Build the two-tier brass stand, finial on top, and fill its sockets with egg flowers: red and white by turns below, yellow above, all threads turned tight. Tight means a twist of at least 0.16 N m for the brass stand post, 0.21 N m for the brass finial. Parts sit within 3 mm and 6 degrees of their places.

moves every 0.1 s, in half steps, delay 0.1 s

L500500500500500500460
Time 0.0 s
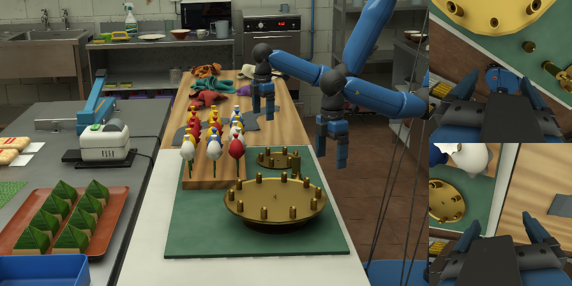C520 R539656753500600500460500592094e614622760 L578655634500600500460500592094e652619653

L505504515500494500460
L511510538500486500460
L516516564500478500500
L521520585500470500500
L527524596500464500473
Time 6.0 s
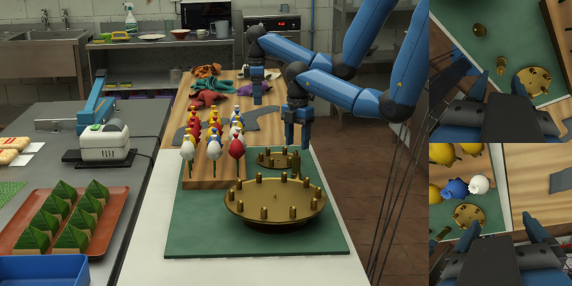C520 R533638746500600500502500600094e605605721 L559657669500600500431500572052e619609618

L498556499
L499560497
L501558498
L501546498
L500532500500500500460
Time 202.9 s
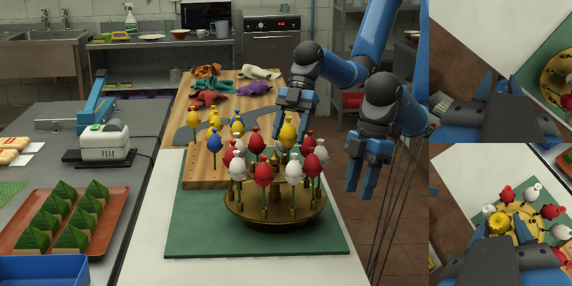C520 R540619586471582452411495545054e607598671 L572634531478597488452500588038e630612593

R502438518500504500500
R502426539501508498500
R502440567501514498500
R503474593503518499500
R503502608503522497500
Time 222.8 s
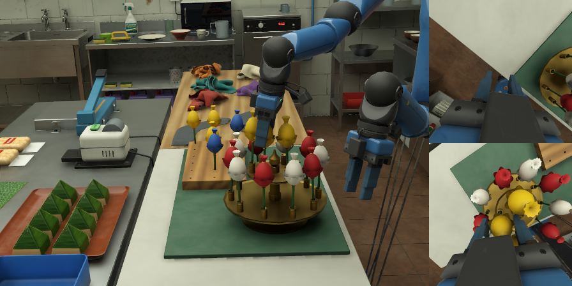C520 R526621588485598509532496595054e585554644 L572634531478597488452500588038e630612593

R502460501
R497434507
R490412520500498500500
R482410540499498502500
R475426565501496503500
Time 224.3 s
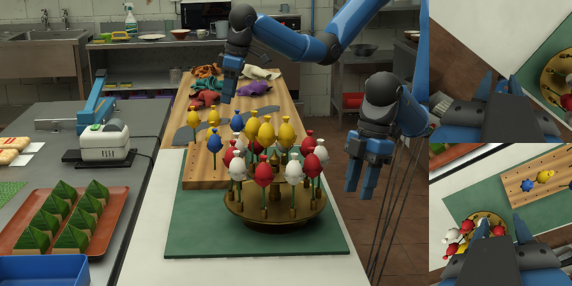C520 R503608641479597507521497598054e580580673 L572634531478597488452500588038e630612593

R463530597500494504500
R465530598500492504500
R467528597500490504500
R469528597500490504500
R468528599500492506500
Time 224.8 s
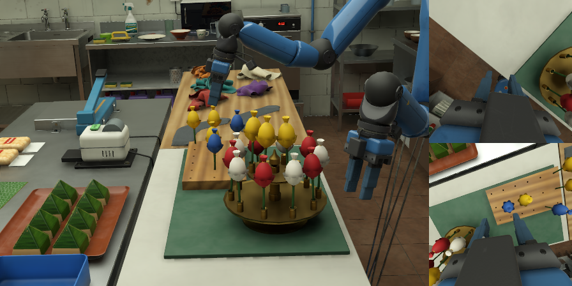C520 R492617671474596505513498599054e579587690 L572634531478597488452500588038e630612593

R468528599500492506500
R468526599500490506500
R470524600500488506500
R472524601500488506500
R472524601500488506500
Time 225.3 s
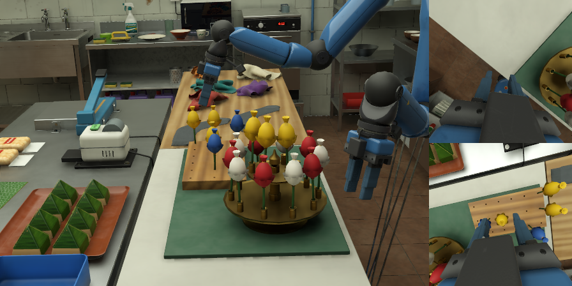C520 R485624695469595502504499600054e579590701 L572634531478597488452500588038e630612593

R472524601499488508500
R474520601499488508500
R476520602499488508500
R477520600499486508500
R477522594499488508500
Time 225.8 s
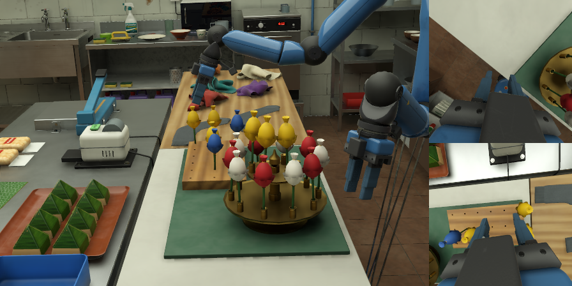C520 R477631726462592496490500599054e577588718 L572634531478597488452500588038e630612593

R479522582499490508500
R489524558500492506500
R496526528
R500520506
hold
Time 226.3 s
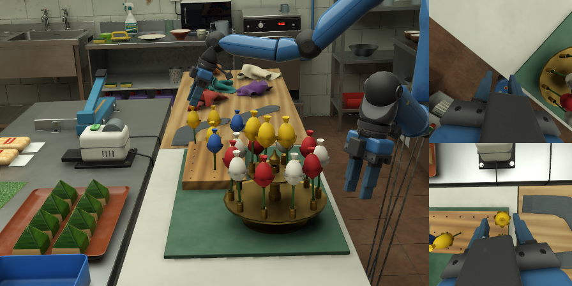C520 R473637739459591493484500599054e576585725 L572634531478597488452500588038e630612593

R501500498
R500500500
hold
R500512500
R500532500
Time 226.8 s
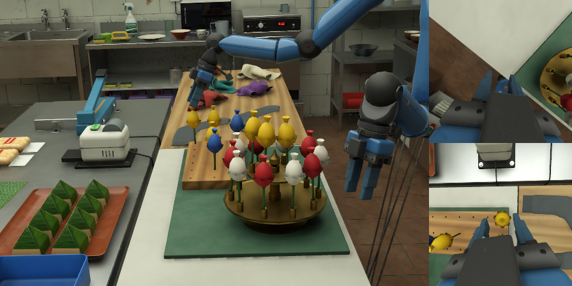C520 R473638739458591494484500599054e576585725 L572634531478597488452500588038e630612593

R500550500
R500560500
R502560501
R502550501
R502532501500500500488
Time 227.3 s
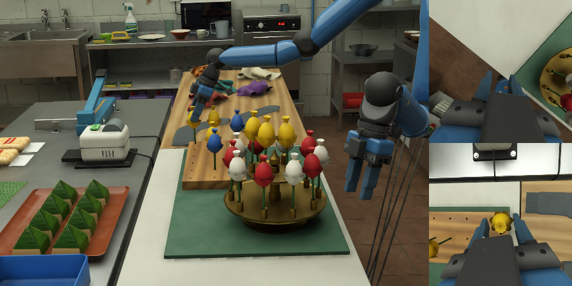C520 R473653739459591493484500599054e574583725 L572634531478597488452500588038e630612593

R500514500
hold
hold
hold
hold
R500500500500500500495
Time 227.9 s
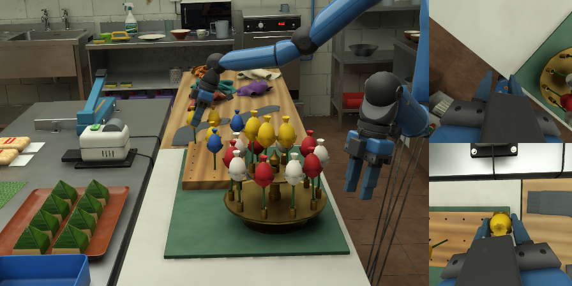C520 R473656739459591493484500599046e573582725 L572634531478597488452500588038e630612593

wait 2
R502474501
R502444501501500503500
R504418495
R510406485499496502500
R523412462499492502500
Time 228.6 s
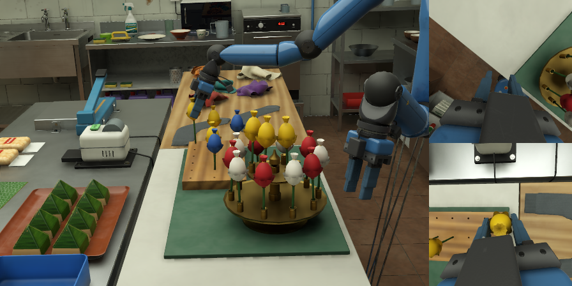C520 R474645739457590494484499599046e576586724 L572634531478597488452500588038e630612593

R537430437500490500500
R546452419501488498500
R550468408501484498500
R552478404500484500500
R552478404500484500500
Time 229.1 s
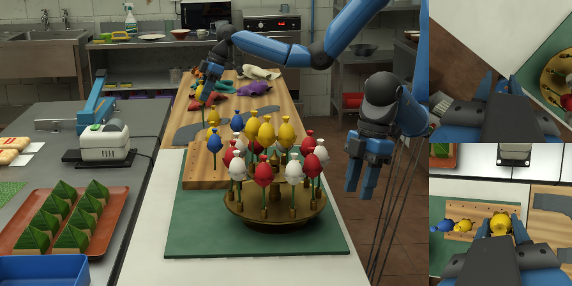C520 R485627719458590490473499596046e588596715 L572634531478597488452500588038e630612593

R552478404500484500500
R552478404501484498500
R552480404501484498500
R550480403500482500500
R550480403500482500500
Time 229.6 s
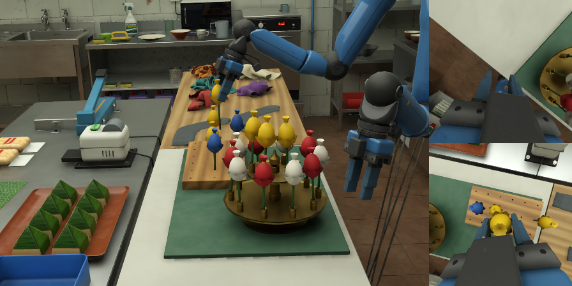C520 R498622696460590485461498592046e595601708 L572634531478597488452500588038e630612593

R550478403498482499500
R552478404498482499500
R550478403500484500500
R550478403500484500500
R549478405500482500500
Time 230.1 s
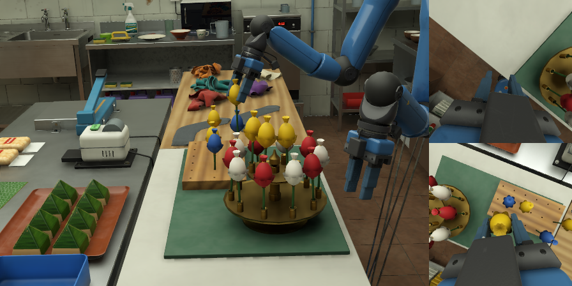C520 R512616670462590479447497585046e601604699 L572634531478597488452500588038e630612593

R549478405500482500500
R549478405500482500500
R547478405500482500500
R547478405500482500500
R548478403499480502500
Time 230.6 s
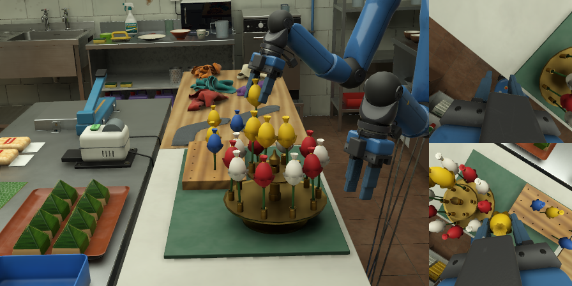C520 R526610643466590474433496575046e603603690 L572634531478597488452500588038e630612593

R548478403499480502500
R549478405500482500500
R547478406498482499500
R547480405497482501500
R546484408499482502500
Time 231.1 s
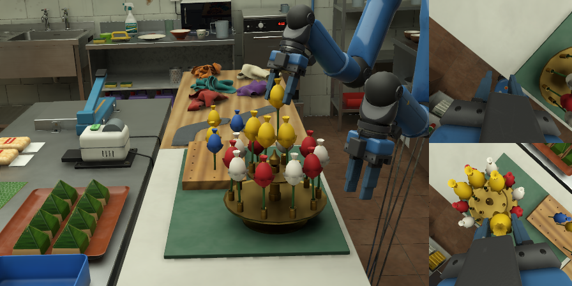C520 R539604617470590468421496562046e604600678 L572634531478597488452500588038e630612593

R539506425500484500500
R530530445501488498500
R515540472501494498500
R505538491503498499500
R502526501
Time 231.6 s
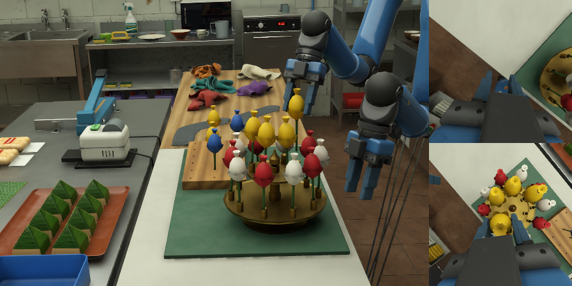C520 R548608599474590465414495552046e607597671 L572634531478597488452500588038e630612593

hold
hold
hold
R500500500
hold
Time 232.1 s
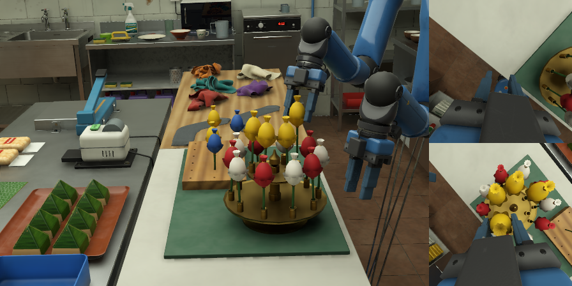C520 R548611599475591466414495551046e608598672 L572634531478597488452500588038e630612593

hold
hold
R502502501498500499500
R502508501497500501500
R500516500497500501500
R500522500
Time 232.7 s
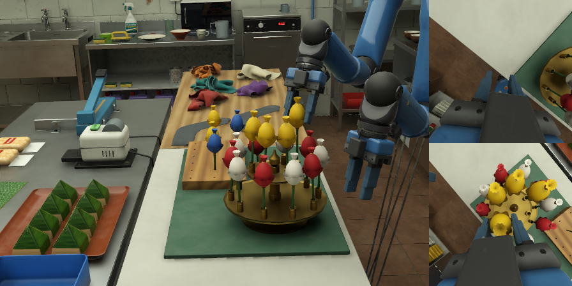C520 R548613599474590465414496551046e608599673 L572634531478597488452500588038e630612593

R502526501
R502530501
R500526500
R500518500
hold
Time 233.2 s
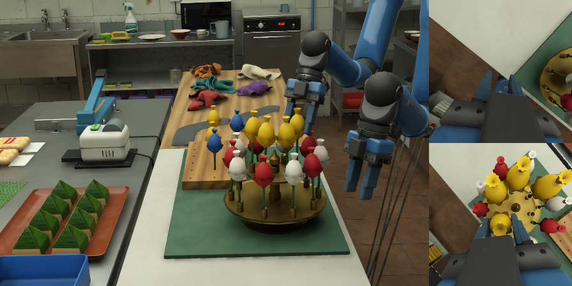C520 R548621599474590465414496551046e610601675 L572634531478597488452500588038e630612593

hold
R500500500500500500510
R500500500500500500508
hold
hold
R502496501
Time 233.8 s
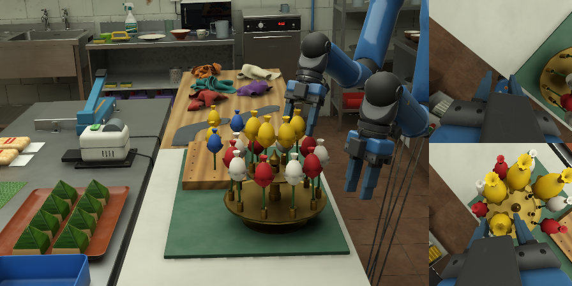C520 R548621599474590465414496551056e610601675 L572634531478597488452500588038e630612593

R502476501
R499450502
R492424510
R486410520497498501500
R473424541497494501500
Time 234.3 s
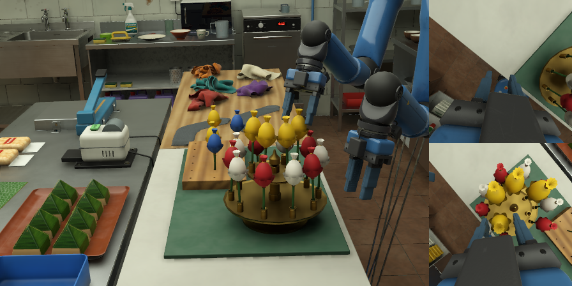C520 R547608600474590464414496551054e606598672 L572634531478597488452500588038e630612593

R461450562498494499500
R454484576498492499500
R451516584498490499500
R451534584499492497500
R451540582499492497500
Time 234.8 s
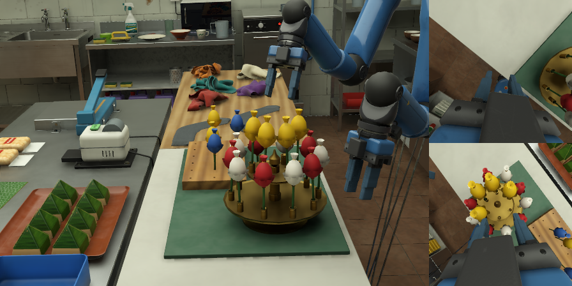C520 R537601617477589461411497545054e600598679 L572634531478597488452500588038e630612593

R450544579498492499500
R452544580498492499500
R452542580498492499500
R452542580498492499500
R452542580500492500500
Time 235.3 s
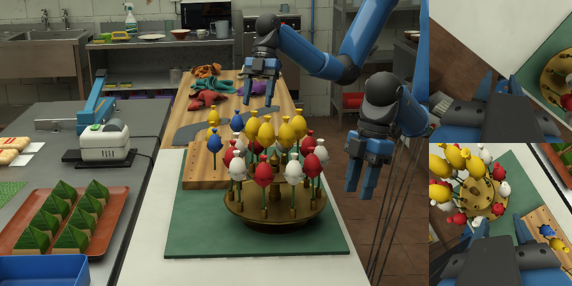C520 R522614641482588457407500537054e597601694 L572634531478597488452500588038e630612593

R450540581499492502500
R450540581497492501500
R452540580498492499500
R451538582500490500500
R450538581499490502500
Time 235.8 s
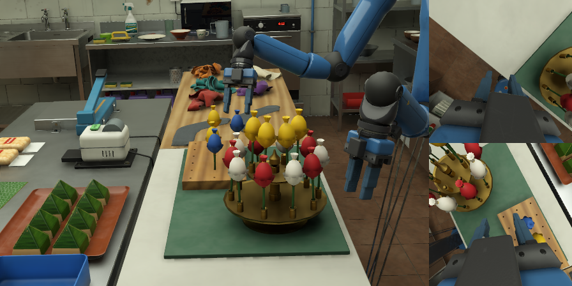C520 R510624661486588454405500530054e593599701 L572634531478597488452500588038e630612593

R450538581499492502500
R452536580499492502500
R457532573498492499500
R463528563500494500500
R472520545499496502500
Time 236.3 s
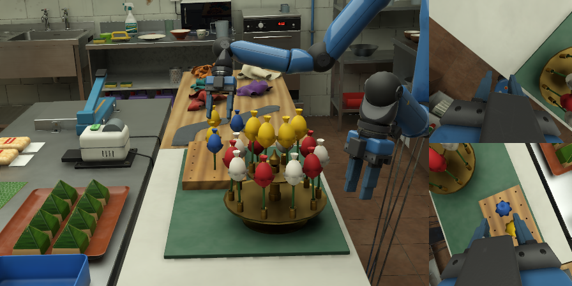C520 R496635683490587451402501521054e582592710 L572634531478597488452500588038e630612593

R484512526
R494504510502500501500
hold
hold
R502500501500500500500
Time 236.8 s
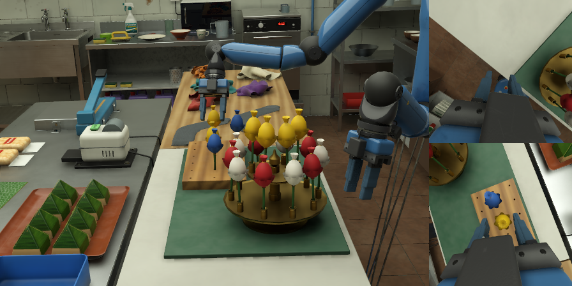C520 R492638690491587451402500519054e578588713 L572634531478597488452500588038e630612593

R500504500
R499522502
R499540502
R500556500
R500562500
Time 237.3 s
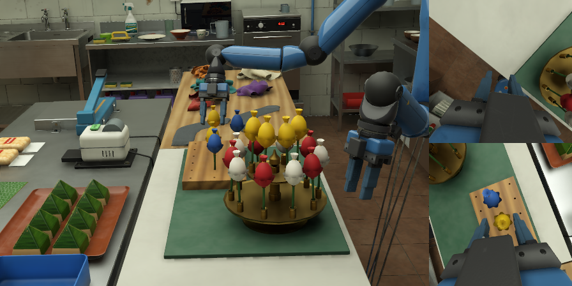C520 R492644690491587451402500519054e577588713 L572634531478597488452500588038e630612593

R500554500
R500540500500500500488
R502524501
hold
R500502500
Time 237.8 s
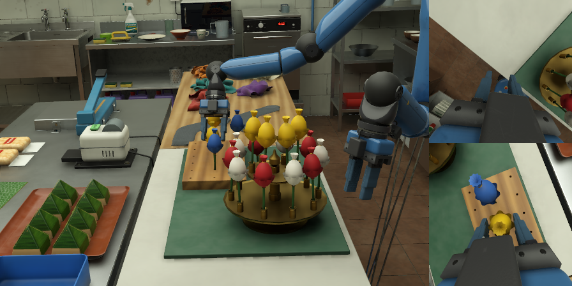C520 R492656690491586451402501519054e575586714 L572634531478597488452500588038e630612593

R500500500
hold
hold
R500500500500500500494
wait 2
R499476502
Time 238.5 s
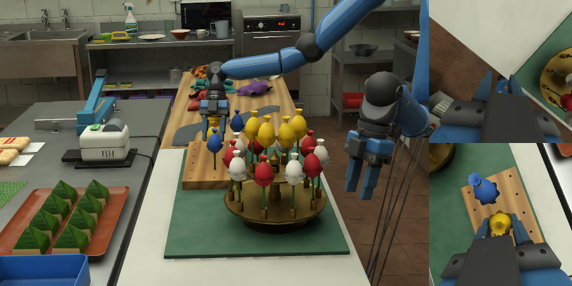C520 R492656690491587451402501519046e575586714 L572634531478597488452500588038e630612593

R500450500
R507428494
R516418480500498500500
R534428457503496499500
R550446436503494499500
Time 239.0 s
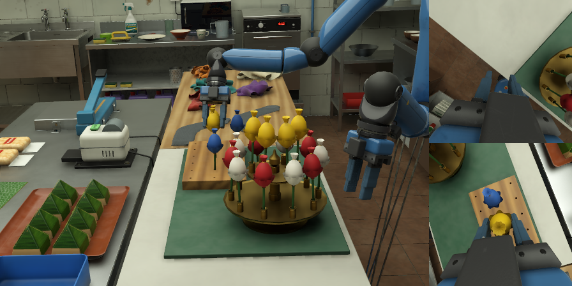C520 R494642688490587451402500519046e579590713 L572634531478597488452500588038e630612593

R557458423501492498500
R559462420501492498500
R559462420501492498500
R559462420501492498500
R557462419501494498500
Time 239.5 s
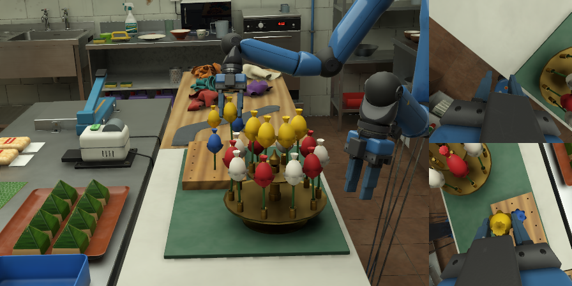C520 R508629669494588453401500513046e589597704 L572634531478597488452500588038e630612593

R555462418501494498500
R551462417500494500500
R550462419500494500500
R549460418500494500500
R547460415500494500500
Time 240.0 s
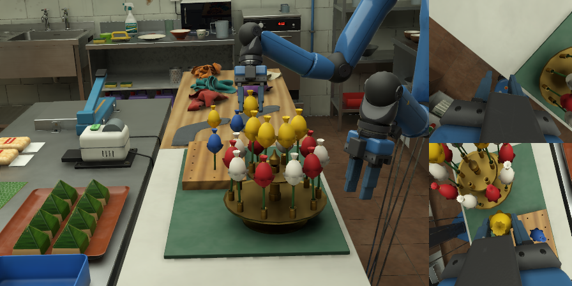C520 R523619647497589454400500508046e595600695 L572634531478597488452500588038e630612593

R547460417500496500500
R545460417499496502500
R543460416499496502500
R541464421499496502500
R533484436499496502500
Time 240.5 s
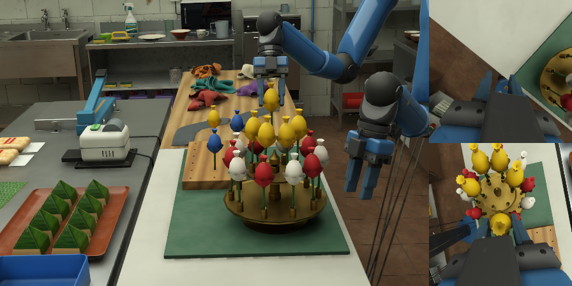C520 R536608623497589454400499504046e596598684 L572634531478597488452500588038e630612593

R526506450
R515524472
R505532491
R500522500
R499508502
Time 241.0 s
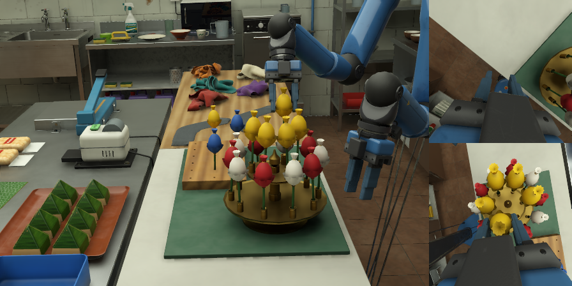C520 R542610612498589454400498502046e599598680 L572634531478597488452500588038e630612593

hold
hold
hold
R503504499499498502500
R503510499
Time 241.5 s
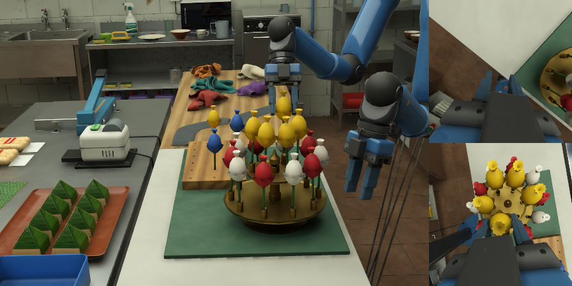C520 R541611612497589454400498502046e599598680 L572634531478597488452500588038e630612593

R502516501499500502500
R499520502
R500526500
R500530500
R500526500
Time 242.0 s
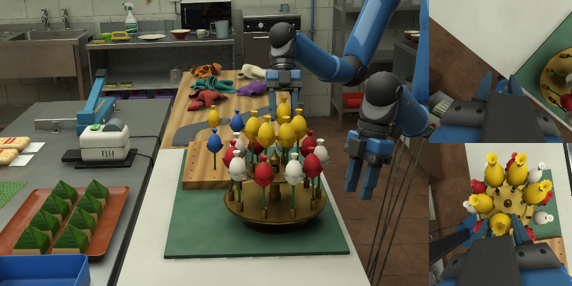C520 R542616612497588453400497501046e601600682 L572634531478597488452500588038e630612593

R500518500
R500508500
R502502501
hold
hold
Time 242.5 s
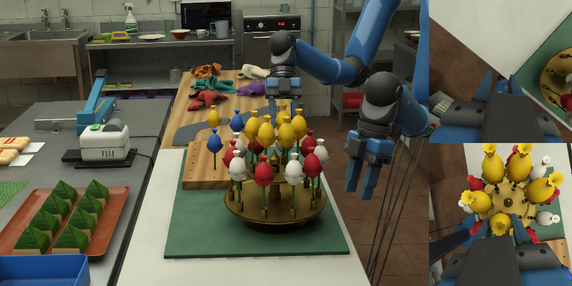C520 R542621612497588453400497501046e603601683 L572634531478597488452500588038e630612593

R500500500500500500510
R500500500500500500508
hold
hold
R500496500
R499474502
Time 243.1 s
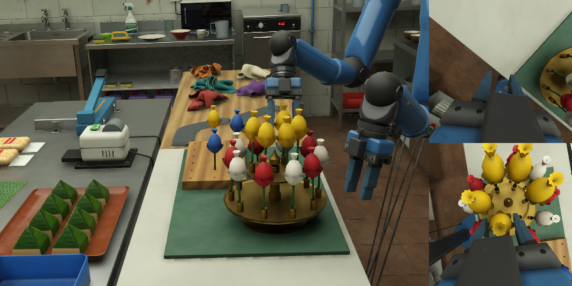C520 R542621612496588453400497501054e603601683 L572634531478597488452500588038e630612593

R499446508
R491428524500504500500
R482426547503506499500
R472450573502508501500
R464482593501510503500
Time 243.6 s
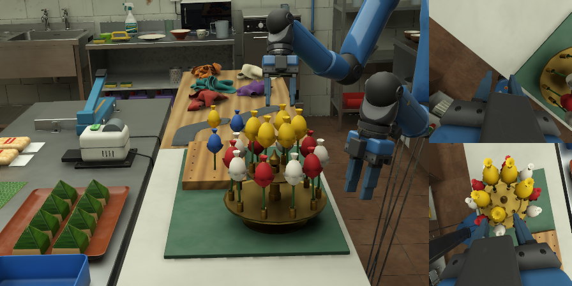C520 R538604622494589454400496506054e597598683 L572634531478597488452500588038e630612593

R461510601501512503500
R461524601501514503500
R461528601503514503500
R460528598503512503500
R460528598503512503500
